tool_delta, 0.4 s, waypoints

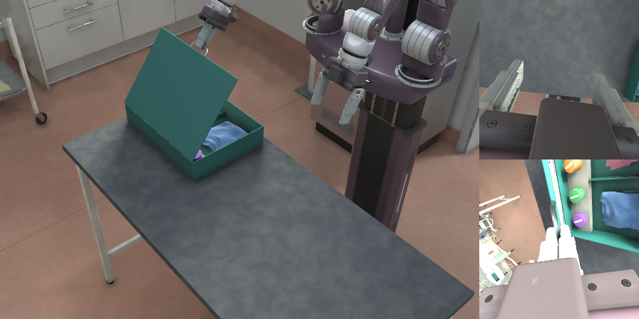R -130 965 1668, -48 79 -38, 61 62 50, 6. L 226 845 1142, -30 93 -23, -60 0 80, 92. Base. Camera 1317, 0 66 75, 100 0 0

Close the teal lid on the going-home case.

R498528502502498500499 L500499500500500500500 B500500500
